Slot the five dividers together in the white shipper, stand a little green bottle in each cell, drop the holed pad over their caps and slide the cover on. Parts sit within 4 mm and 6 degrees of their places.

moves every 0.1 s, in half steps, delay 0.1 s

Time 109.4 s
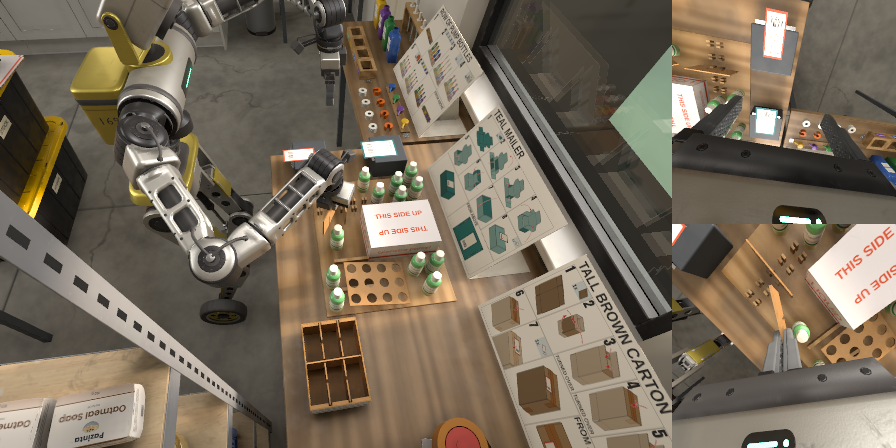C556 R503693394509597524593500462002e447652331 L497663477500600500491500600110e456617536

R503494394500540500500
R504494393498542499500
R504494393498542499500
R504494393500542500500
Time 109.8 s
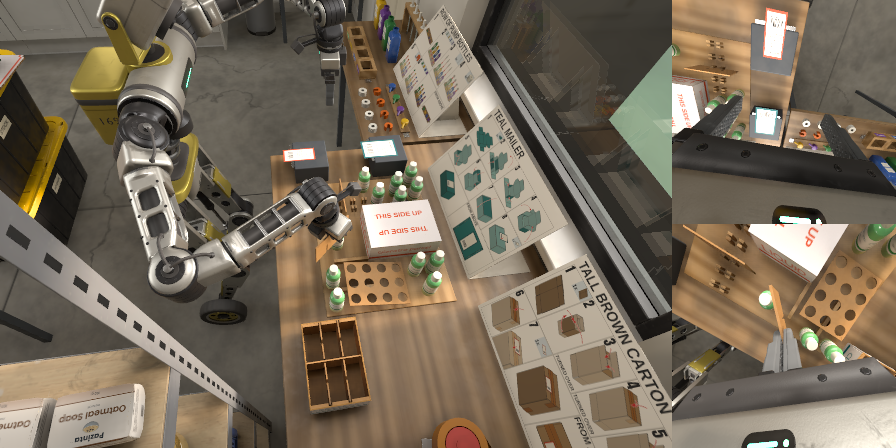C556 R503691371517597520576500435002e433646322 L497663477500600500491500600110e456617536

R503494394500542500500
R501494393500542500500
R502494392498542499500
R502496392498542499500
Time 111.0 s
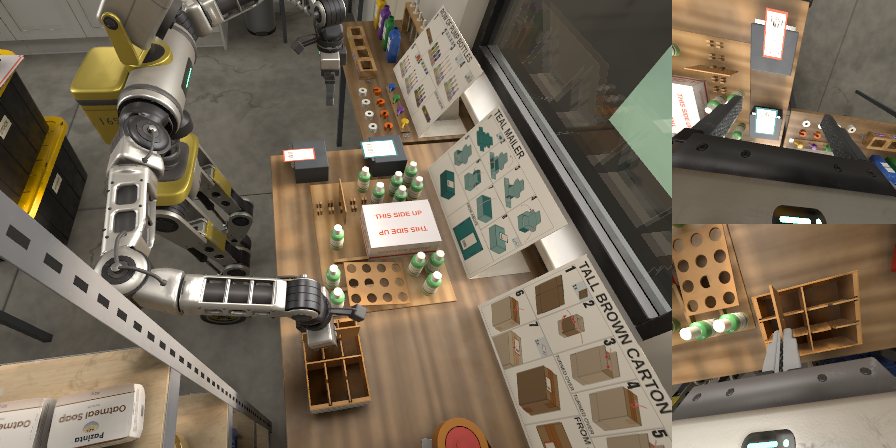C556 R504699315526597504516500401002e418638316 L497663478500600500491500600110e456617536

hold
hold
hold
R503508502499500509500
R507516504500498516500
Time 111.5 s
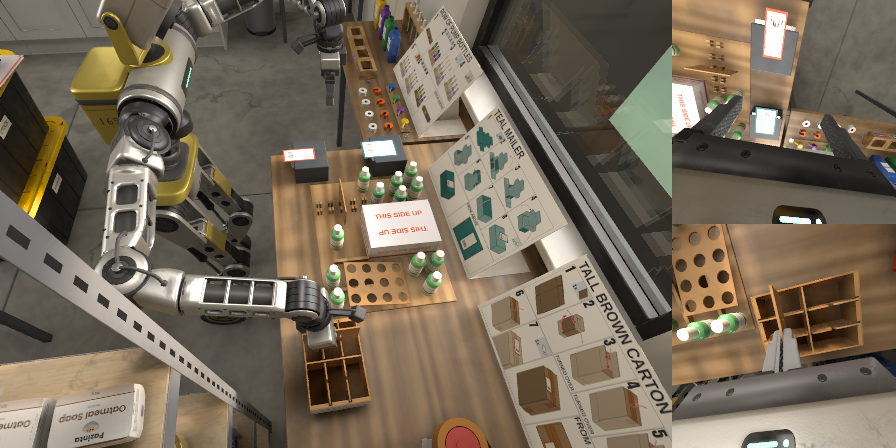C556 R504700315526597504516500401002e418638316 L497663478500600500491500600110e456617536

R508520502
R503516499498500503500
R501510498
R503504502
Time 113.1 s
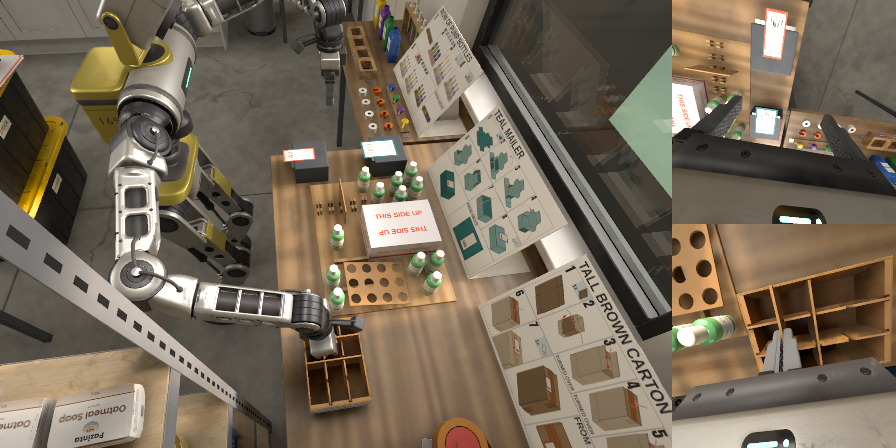C556 R505716315525597505517501401002e422643317 L497663478500600500491500600110e456617536

R499520502
R500506500
hold
hold
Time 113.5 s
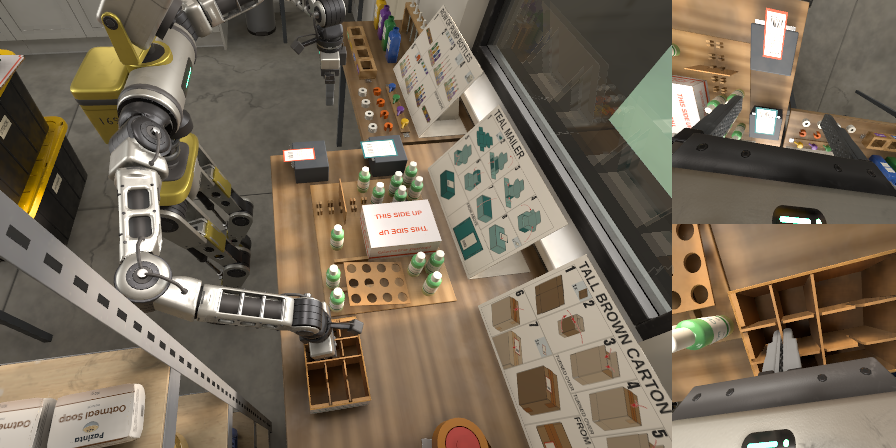C556 R505720316525597505517500401002e422645318 L497663478500600500491500600110e456617536

R500500500500500500512
hold
hold
hold
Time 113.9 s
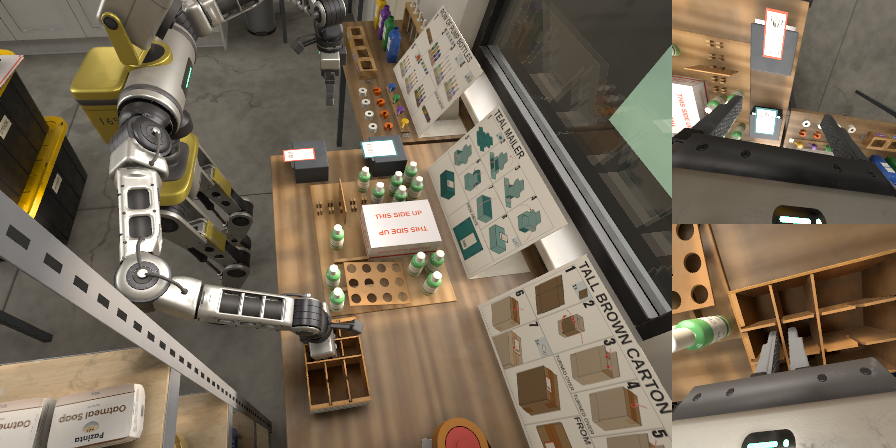C556 R505720315525597505517500401014e422645318 L497663478500600500491500600110e456617536

R500496500
R500490500
R500478500
R500466500
R500458500
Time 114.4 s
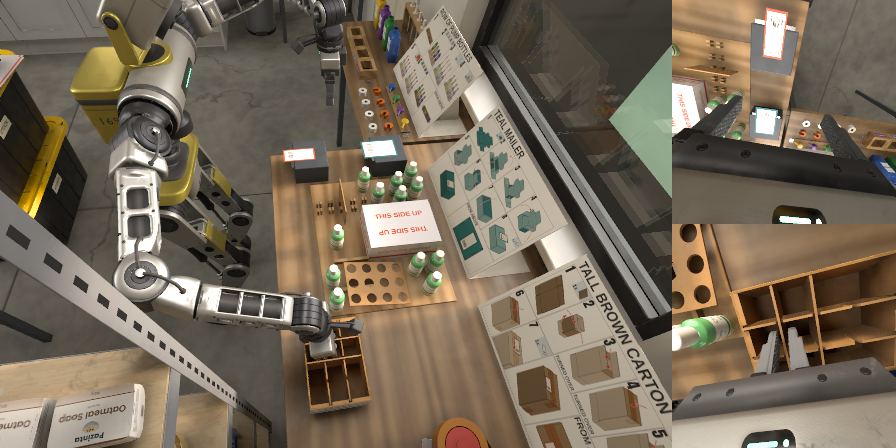C556 R505718315525597505517500401014e422644317 L497663478500600500491500600110e456617536

R500454500
R502452520500490500500
R504448551500474500500
R505458580500462500500
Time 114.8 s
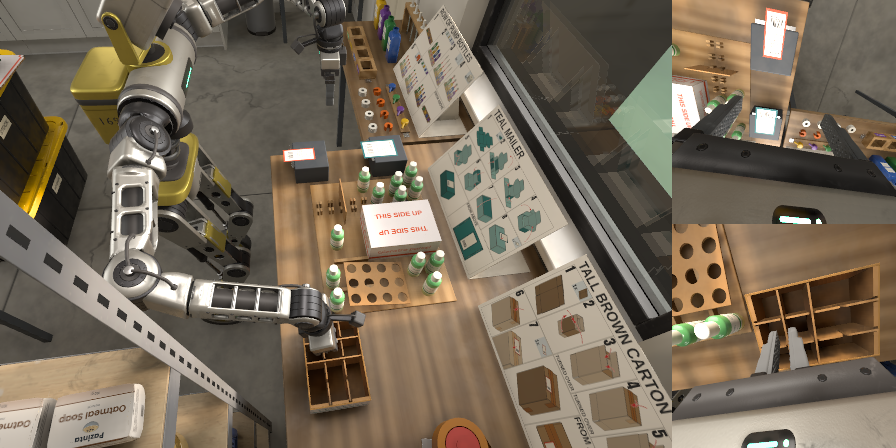C556 R505708317525597505520500402014e420641317 L497663477500600500491500600110e456617536

R507476597500458500500
R506494606499456502500e524512507
R507502609502456501500e535516512
R507504609502458501503
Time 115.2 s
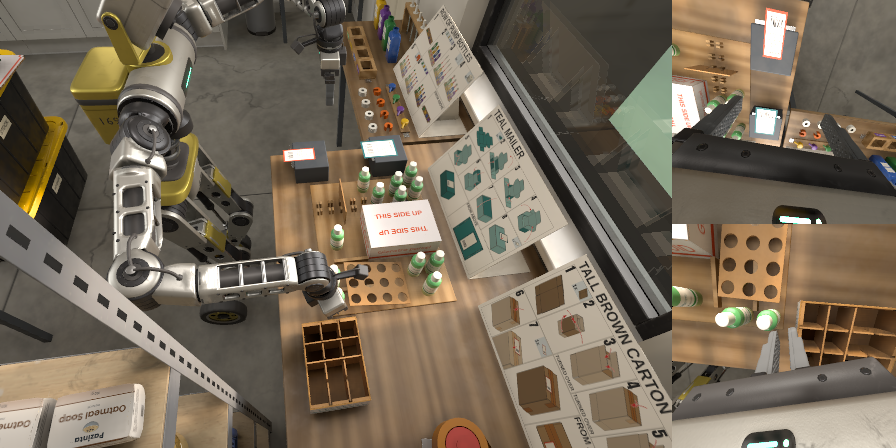C556 R506702337522597512549500413014e423642318 L497663477500600500491500600110e456617536

R507504609500458500500
R507502609500458500500
R505502608500458500500
R505504608502458501500
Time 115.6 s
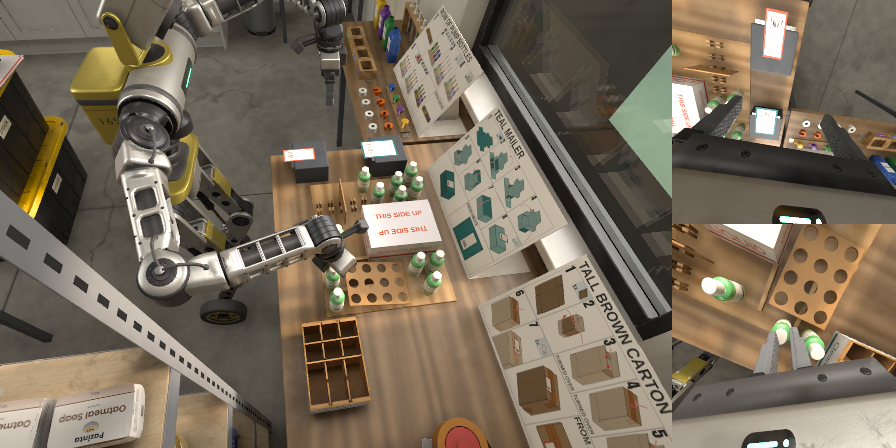C556 R508702361517597519574500433017e432647322 L497663477500600500491500600110e456617536

R506504606502458501500
R506502606501458498500
R504502605501458498500
R504502605500458500503
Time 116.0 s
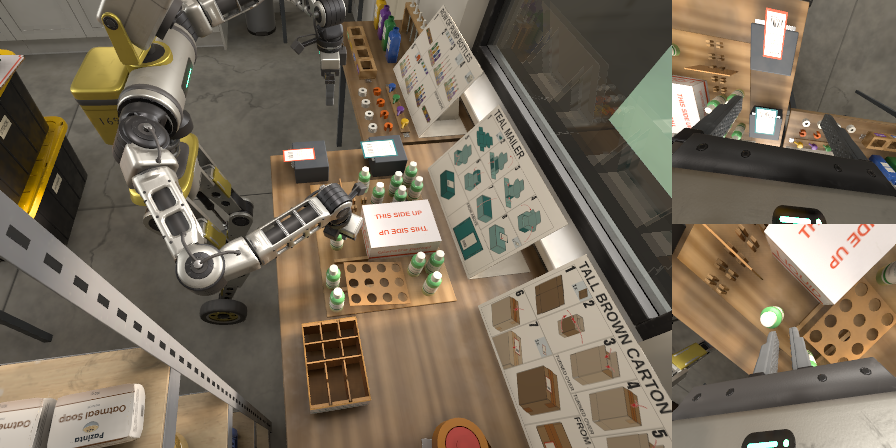C556 R509703385510597524591500460017e444654330 L497663477500600500491500600110e456617536

R506504606500458500500
R506504606500458500500
R504506605500458500500
R504510594500462500500
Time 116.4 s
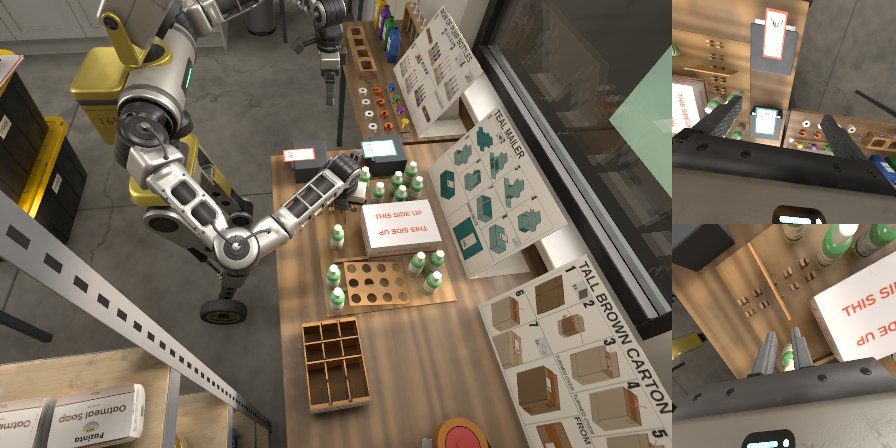C556 R510704408502597525600500491020e457658344 L497663478500600500491500600110e456617536

R503518569500470500500
R502518543503482499500
R500512519503492499500
R500506504500496500500
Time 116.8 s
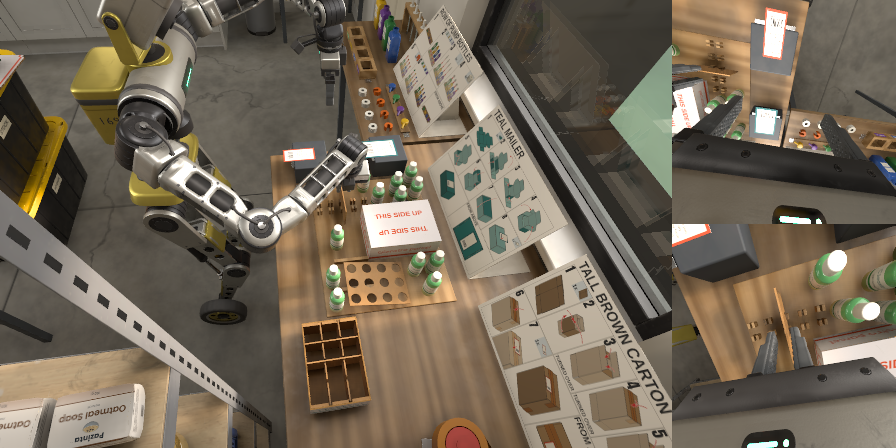C556 R511707424496597525599500514020e465660356 L497663478500600500491500600110e456617536

hold
hold
R501500498
hold
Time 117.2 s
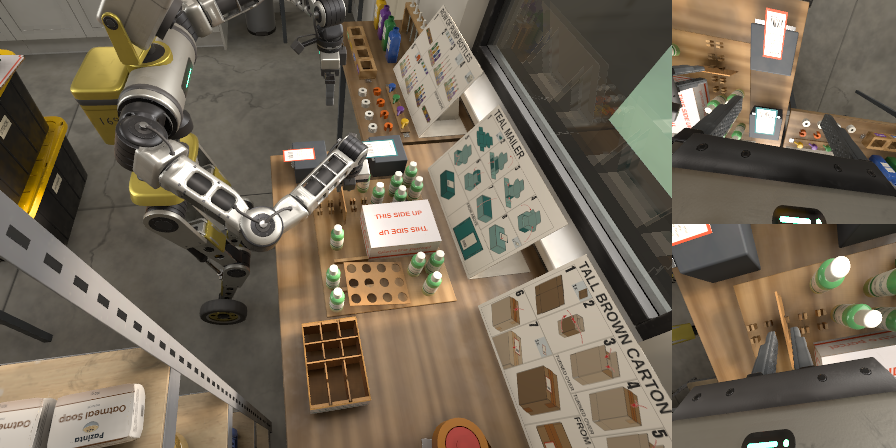C556 R511708424496597525599500516020e465661357 L497663478500600500491500600110e456617536

hold
hold
R498518499
R498538499501502498500
R498544499
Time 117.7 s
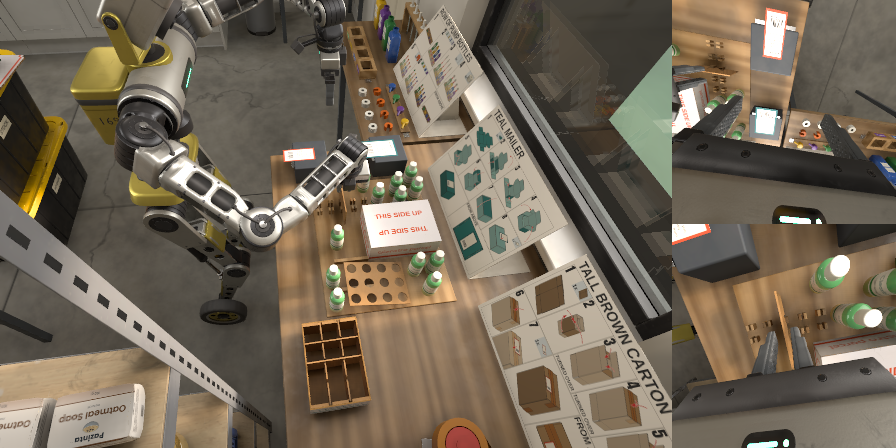C556 R511709424496597525599500516020e465661357 L497663478500600500491500600110e456617536

R500538500
R499530502
R500520500
R500510500
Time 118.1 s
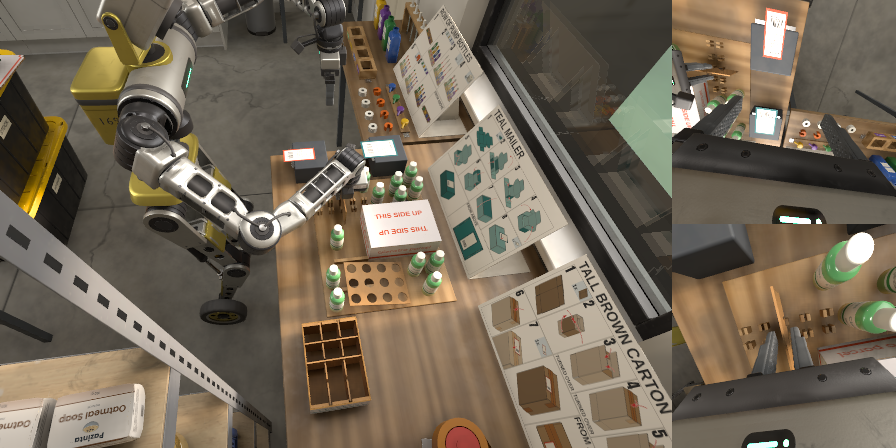C556 R510717424496597526599500515020e463665357 L497663478500600500491500600110e456617536

R500504500
R500502500
R500502500500500500480
R500500500
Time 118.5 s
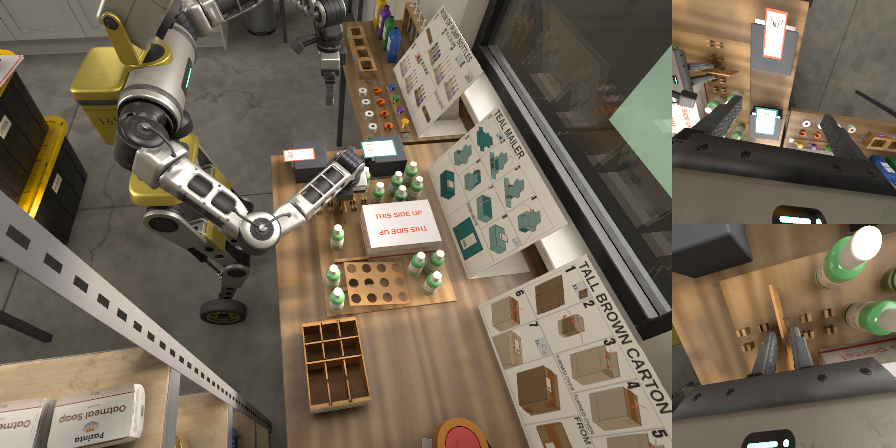C556 R510719424497597526599499515020e463665357 L497663478500600500491500600110e456617536

hold
hold
hold
hold
hold
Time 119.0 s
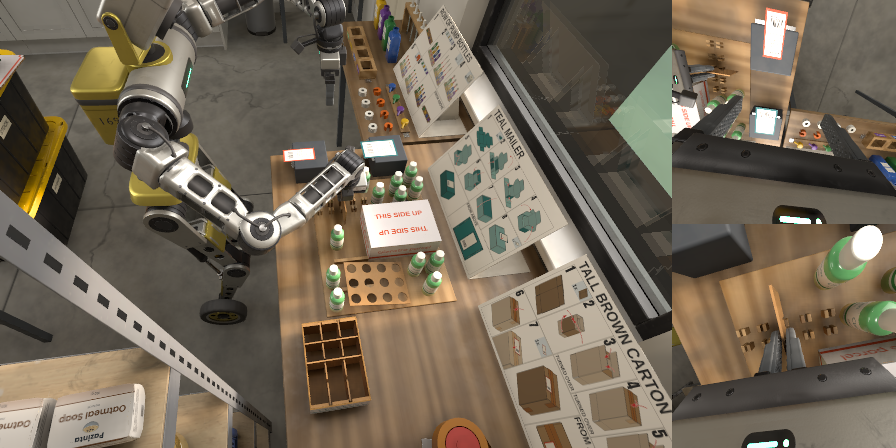C556 R510719424497597526599499515002e463665357 L497663478500600500491500600110e456617536

hold
R500494500
R500466500
R500434500500502500500
R500408500500514500500
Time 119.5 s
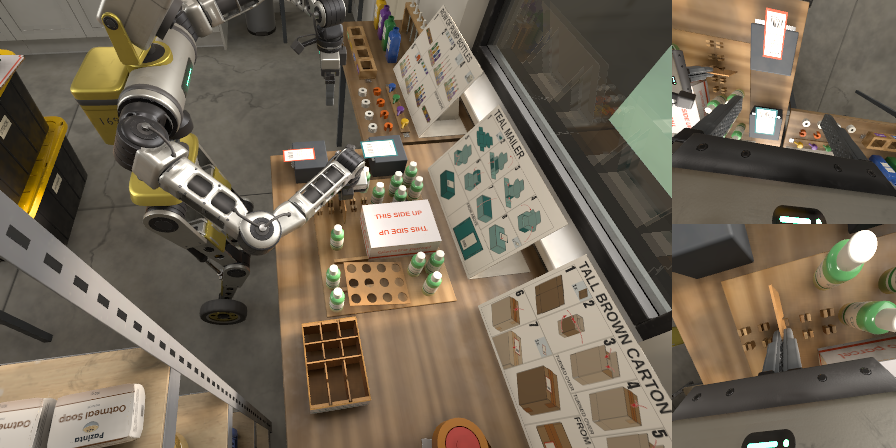C556 R510716424497597526599500515002e463664357 L497663478500600500491500600110e456617536

R502398497499526502500
R502398480499530502500
R500408461500532500500
R499434432502532501500
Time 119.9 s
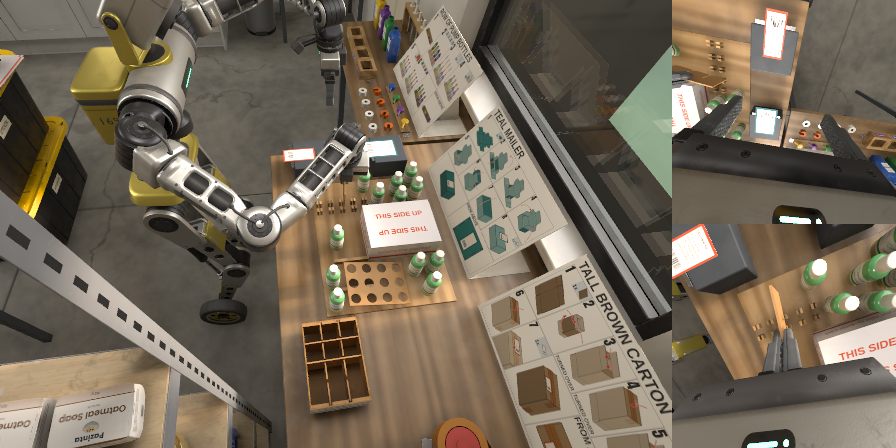C556 R511695422501597526600500499002e465656354 L497663478500600500491500600110e456617536

R499464408502532501500
R500490395500532500500
R498506391499532502500
R498512391499532502500
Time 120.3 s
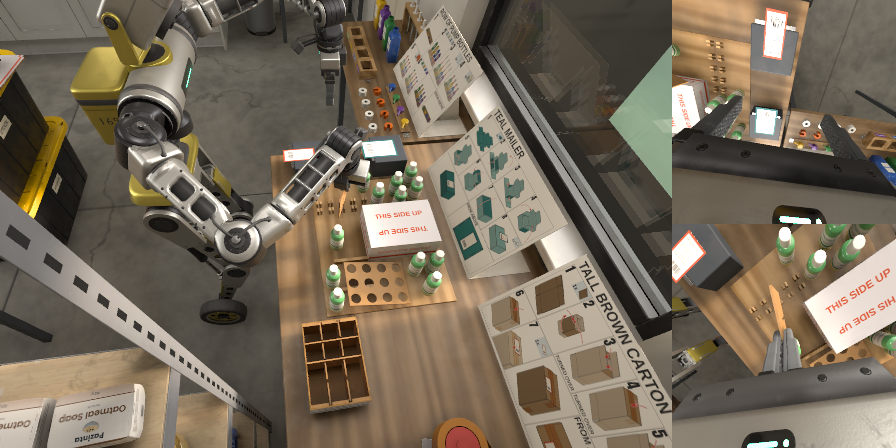C556 R510685404507596525597500474002e457651341 L497663477500600500491500600110e456617536

R498514391500532500500
R500512392500532500500
R498512391500532500500
R498512391500532500500
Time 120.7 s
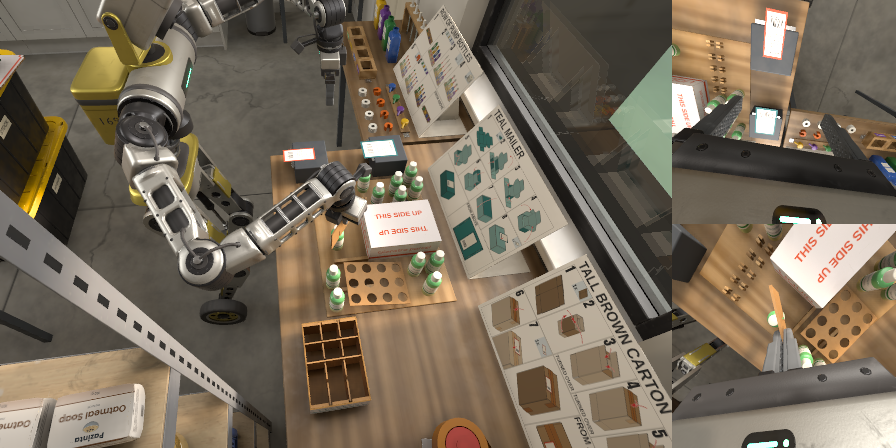C556 R510688380513596523587500451002e444649328 L497663477500600500491500600110e456617536

R498512391498532499500
R500512392498532499500
R500512392500532500500
R499512390499532502500
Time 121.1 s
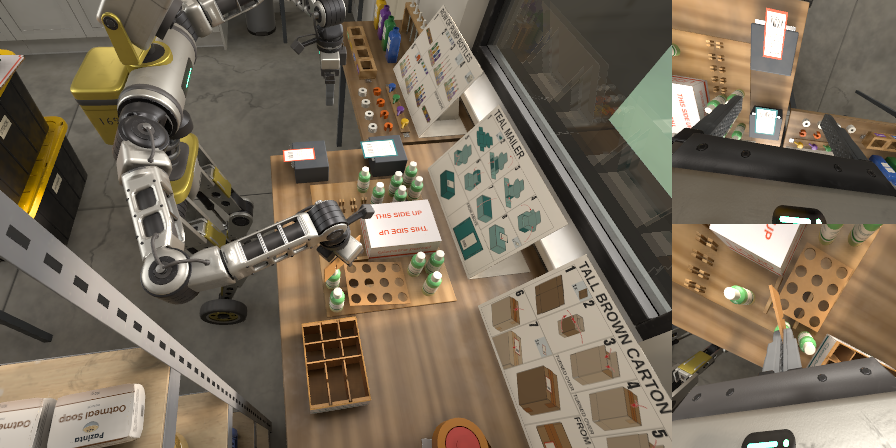C556 R510691356518596519573500431002e432645321 L497663478500600500491500600110e456617536

R497512389499532502500
R496512390500532500500
R498512391498532499500
R498512391498532499500
